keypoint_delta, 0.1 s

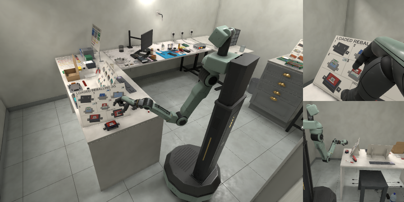R -237 826 1042, -70 71 -6, -56 -50 65, 36, tips 20 18 149, 19 94 150, 8 53 89, -13 48 80. Base. Camera 1019, 2 58 81, 100 -4 0

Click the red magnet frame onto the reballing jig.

done
